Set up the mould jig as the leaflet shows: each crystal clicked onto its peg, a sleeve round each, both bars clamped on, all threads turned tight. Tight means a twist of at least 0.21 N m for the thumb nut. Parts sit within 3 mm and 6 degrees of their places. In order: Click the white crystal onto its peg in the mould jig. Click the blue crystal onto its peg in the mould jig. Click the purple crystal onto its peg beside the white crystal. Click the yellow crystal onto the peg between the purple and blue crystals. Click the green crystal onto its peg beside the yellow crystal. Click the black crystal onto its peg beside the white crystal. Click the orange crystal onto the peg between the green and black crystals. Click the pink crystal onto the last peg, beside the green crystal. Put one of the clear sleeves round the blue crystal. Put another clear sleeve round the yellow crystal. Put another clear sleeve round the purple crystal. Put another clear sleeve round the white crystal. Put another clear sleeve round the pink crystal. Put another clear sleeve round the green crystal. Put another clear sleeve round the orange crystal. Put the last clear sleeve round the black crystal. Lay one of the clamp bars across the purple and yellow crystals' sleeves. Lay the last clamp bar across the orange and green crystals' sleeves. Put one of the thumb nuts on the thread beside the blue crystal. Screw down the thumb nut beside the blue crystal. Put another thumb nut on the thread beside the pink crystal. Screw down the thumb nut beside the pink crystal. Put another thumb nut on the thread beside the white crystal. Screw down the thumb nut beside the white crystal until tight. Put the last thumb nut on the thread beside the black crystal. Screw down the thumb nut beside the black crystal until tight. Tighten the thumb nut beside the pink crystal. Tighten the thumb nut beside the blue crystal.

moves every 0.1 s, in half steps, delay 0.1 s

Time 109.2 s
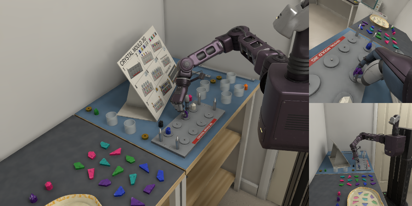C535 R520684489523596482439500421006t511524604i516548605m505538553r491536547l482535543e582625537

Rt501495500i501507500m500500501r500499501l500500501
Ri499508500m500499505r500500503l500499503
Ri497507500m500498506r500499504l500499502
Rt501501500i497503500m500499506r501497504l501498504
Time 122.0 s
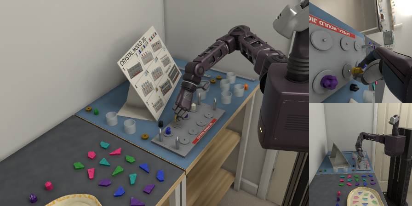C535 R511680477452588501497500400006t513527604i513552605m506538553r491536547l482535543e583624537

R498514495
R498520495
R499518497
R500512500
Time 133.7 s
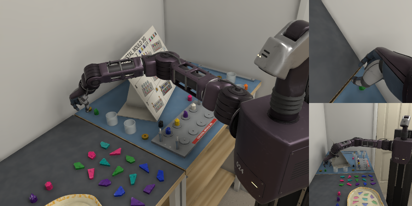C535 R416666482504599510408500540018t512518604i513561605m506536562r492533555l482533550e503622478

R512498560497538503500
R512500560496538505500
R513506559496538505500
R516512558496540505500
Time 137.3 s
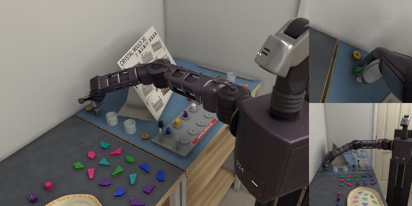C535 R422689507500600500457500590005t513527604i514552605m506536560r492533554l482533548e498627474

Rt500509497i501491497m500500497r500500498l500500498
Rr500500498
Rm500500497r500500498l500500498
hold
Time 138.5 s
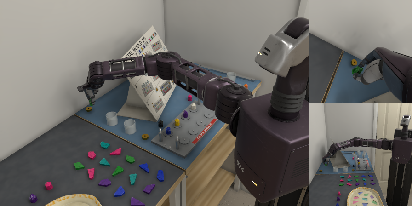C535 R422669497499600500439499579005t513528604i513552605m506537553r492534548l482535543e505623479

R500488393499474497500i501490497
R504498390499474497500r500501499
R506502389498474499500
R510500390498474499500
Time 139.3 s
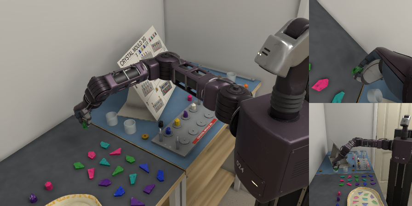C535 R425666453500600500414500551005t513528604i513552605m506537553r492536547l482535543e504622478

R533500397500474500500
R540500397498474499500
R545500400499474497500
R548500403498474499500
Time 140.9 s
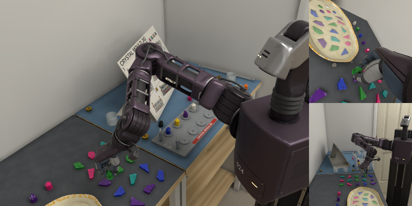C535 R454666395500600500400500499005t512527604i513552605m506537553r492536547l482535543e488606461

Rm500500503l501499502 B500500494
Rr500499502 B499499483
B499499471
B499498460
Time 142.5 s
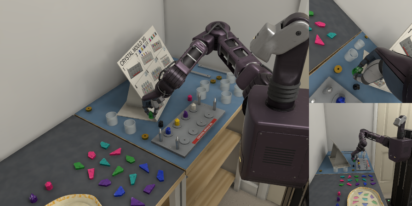C535 R488666469500600499418500558005t512527604i513552605m506537556r492535550l482534545e551606502

B499498457
Rt501504499i500496499m499500501r500500501l500500501 B499499468
B499499480
B500500492
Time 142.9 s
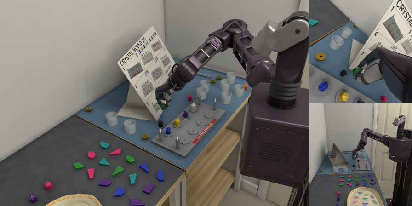C535 R499666480500600499426500567005t513527604i513552605m505537556r492535550l482534545e567606505

B500500492
B500499483
B500498470
B501498459
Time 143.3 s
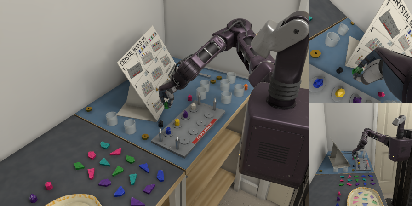C535 R502666483500600500428500570005t513527604i513552605m505537557r492535551l482534546e572606506

B500498448
B500497439
B500497432
B501496426
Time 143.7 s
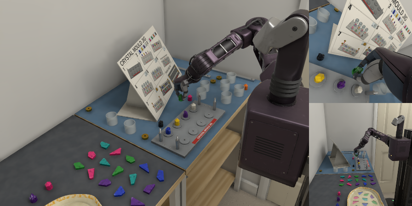C535 R519666495500600500440500580005t513527604i513552605m505537557r492535551l482534546e590606507

B500496421
B500496420
B500497420
B501497423
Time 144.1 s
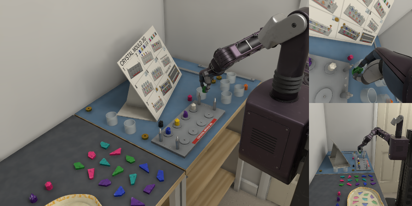C535 R546666508500600500461500592005t513527604i513552605m505537557r492535551l482534546e617606503

B500497428
B500496433
B500497441
B501498451
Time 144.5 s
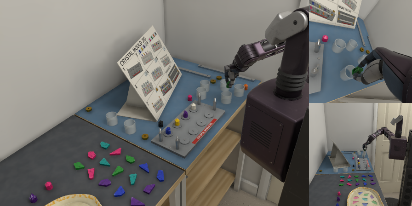C535 R573666514499600500480500598005t513527604i513552605m505537557r492535551l482534546e642606494

B500498462
B500498474
B500499485
hold
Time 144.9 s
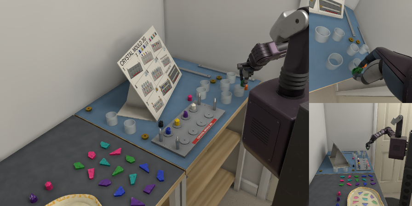C535 R586666515499600500490500600005t513527604i513552605m505537557r492535551l482534546e654606487

hold
hold
hold
hold
R469500491500490500500
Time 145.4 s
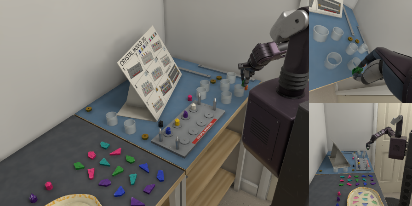C535 R586666515499600500491500600005t513527604i513552605m505537557r492535551l482534546e655606487

R438498483500478500500
R410500477500468500500
R400498473500464500500e425482530
R399500466500462500500t500504499i501495499e422480526
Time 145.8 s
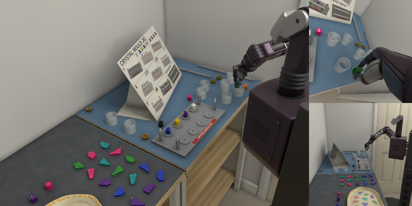C535 R576666512500600500478500597005t513527604i513552605m505537557r492535551l482534546e647605491

R401498457502460501500t500506498i501494498r499500499e422484522
R402498449502460501500t500507498i501493498m500500499l500500499e424490518
R410500442500462500500t500508498i501492498m500500498r500501498l500500498e425492515
R414500433499462502500t500509498i501491498e430492510
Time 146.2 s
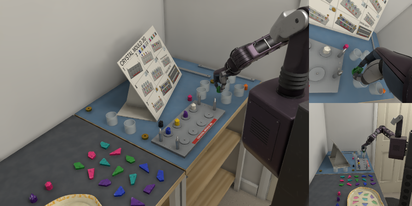C535 R555666504500600500452500587005t513527604i513552605m505537557r491535550l482534546e630601496

R422498425499460502500t500509497i502490497m500500498r500501498l500501498
R430498416500460500500m500501498
R439500411500462500500t500511497i502489496r500501498
R445504407499462502500
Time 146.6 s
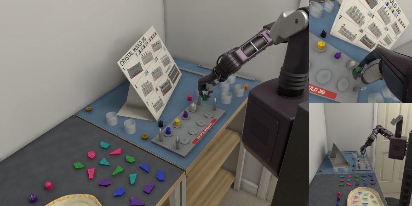C535 R539666489500600500429500571005t513527604i514551605m505537554r492536548l482535543e615599497

R451510405499462502500e433500494
R459530416500462500500
R469552433500464500500
R479562458500470500500
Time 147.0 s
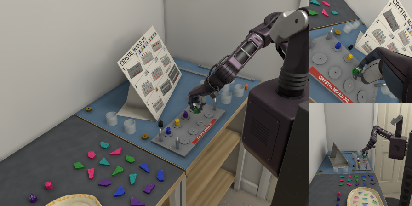C535 R528669471500600500413500549005t513528605i514551605m505538553r492536547l482535543e601600496

R491554481499478502500
R499532493499488502500
hold
hold
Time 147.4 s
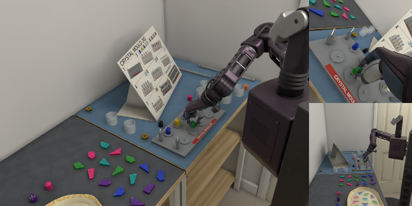C535 R526680465500600500406500533005t513528605i514551605m505538553r492536547l482535543e596609498

R499500497
R498502499
R498510499
R496518498
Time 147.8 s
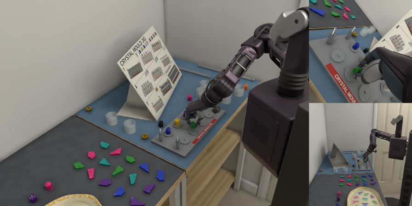C535 R526680465500600500406500533005t513528605i514551605m505538553r492536547l482535543e596610498

R497520497
R499516497
hold
hold
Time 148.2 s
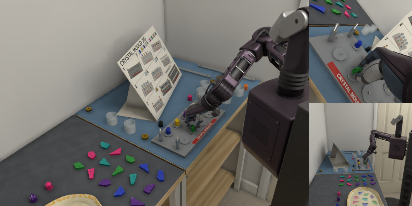C535 R526684465500600500406500533005t513527605i514551605m505538553r492536547l482535543e596613498

R498500499t502511497i501490497
hold
hold
R499504497t501514496i502488496e495496498
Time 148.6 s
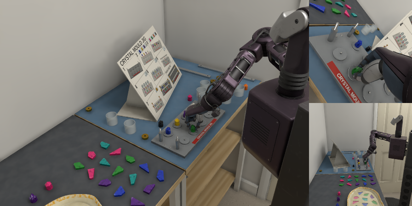C535 R526684465500600500406500533005t514528605i513551605m505538553r492536547l482535543e596614498

R499510497t501520492i503482492
R498514499t501521492i503481492
R498518499t502521491i503481492
R498522499
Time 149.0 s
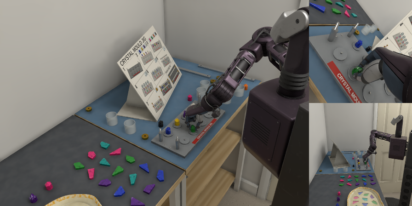C535 R526684465499600500406499533004t513528604i513550605m505538553r492536547l482535543e595613498

R498522499
R498516499
R498508499
R498500499
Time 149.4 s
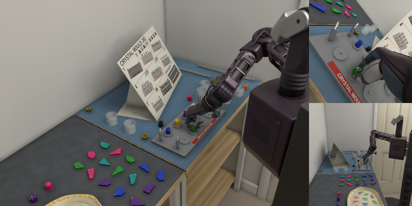C535 R526685465499600501406499533004t513528604i513550604m505538553r492536547l482535543e595614498

R498496499
R498496499
hold
R499496497
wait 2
R499500497
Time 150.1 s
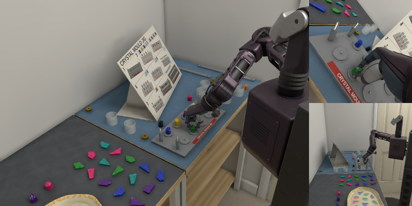C535 R526684465500600500406500533004t513528604i513550605m505538553r492536547l482535543e595613498

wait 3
R499498497t501513496i502488496
Rt500502499i500498499
R498496499t500498500i500502500
Rt500496500i500504500
Rt500495500i500505500m500500501r500499501l500500501
Rt500495500i500506500m500500502r500500503l500500502
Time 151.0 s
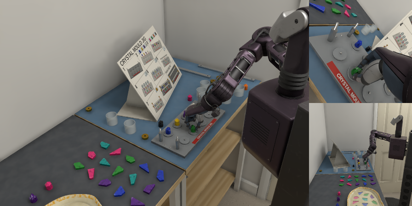C535 R526684465500600500406500533008t513525604i513552605m505538553r492536547l482535543e595613498

Rt499497500i499503500m500499503r500499504l500498504
Rm500498507r500497504l501497504
Rr500498505l501498504
Rm500499504l501500503
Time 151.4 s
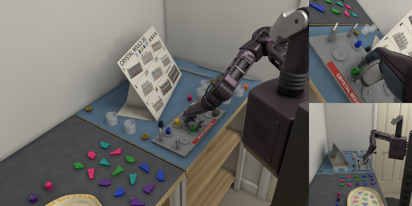C535 R526684465500600500406500533014t513521604i513557605m505537557r492535551l482533547e595613498

R499488497m500500502
R499464497m500500502r500500502l500500501
R498442499500498500500t500497500i500503500l500500501
R490434502500492500500m500501501
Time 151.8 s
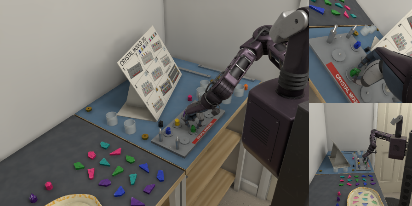C535 R526681465500600500406500533014t512520604i513557605m505536561r492534555l482533549e596610498

R480446506501484498500t500498500m500501501
R466472513501474498500e495462487
R456492520500468500500e489480491
R453500521498464499500
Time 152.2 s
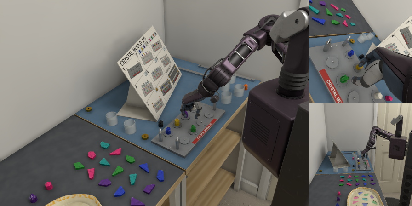C535 R522670467500600500403500523018t512518604i513560605m505537562r492534556l482533550e597601496

R453500521500464500500
R453498523500464500500
R453500521502466501500e476522500
R452500520502466501500e476550509
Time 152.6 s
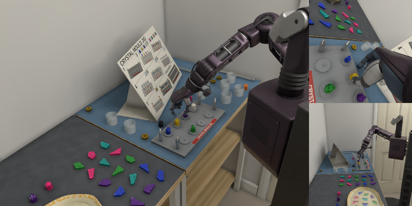C535 R512670472501600500400501497018t512518604i513560605m505537563r492534556l482533550e593598494

R453502521500464500500e478558510
R455504522500464500500
R456510520502464501500
R456516520502464501500
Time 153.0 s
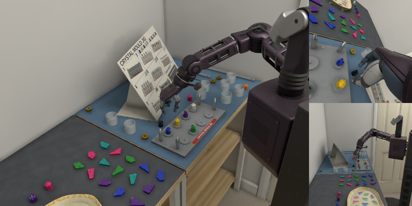C535 R502671477501600500404501473018t512518604i513560605m505537563r492534556l482533550e587609495

R462524516501464503500
R472530509499466502500
R484530506500472500500
R493518501
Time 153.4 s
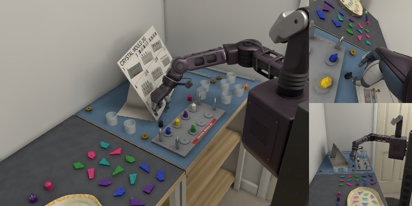C535 R494675480500600499414500449018t512518604i513560605m505537563r492534556l482533550e579623493

R498506499502496501500
hold
hold
hold
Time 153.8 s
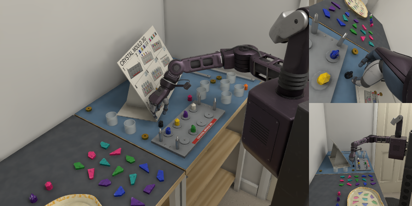C535 R494678481500600500417500444018t512518604i513560605m505537563r492534556l482533550e577626492

R502510496
R502524496
R502536496
R499542497
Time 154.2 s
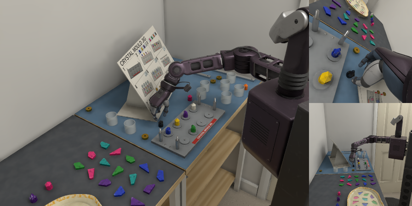C535 R494681481500600500417500444018t512518604i513560605m505537563r492534556l482533550e577628492

R499536497e497516497
R499528497
R501514498
hold
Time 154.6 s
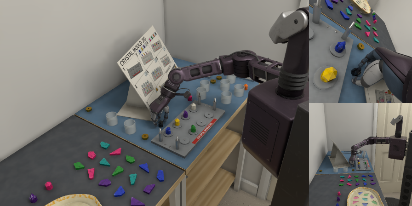C535 R494688480500600500417500444018t512518604i513560605m505537563r492534556l482533550e576631491

hold
Rt500505500i500496500
hold
Rt500505500
Rt500504500i500496500
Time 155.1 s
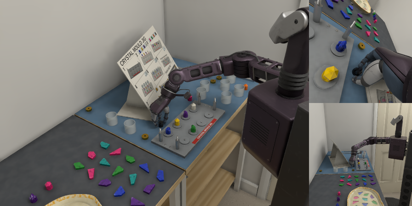C535 R494689480500600500417500444014t512521604i513558605m505537563r492534556l482533550e576632492

Rt500504500i500496500
Ri500496500
Rt501500500i500499500
Rt501504499i501496499m500500499r500500499l500500499
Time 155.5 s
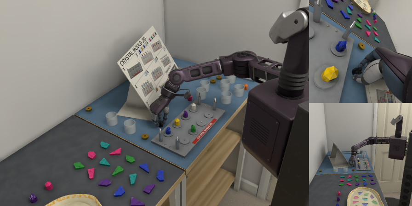C535 R494689481500600500417500444009t512525605i513555605m505537563r492534556l482533550e576632492

Rt501507498i501493498m500500497r500500498l500500498
Rt500504499i500496499r500500497
Rt500505499i500496499m500500497l500500498
Rm500500497r500500498l500500498
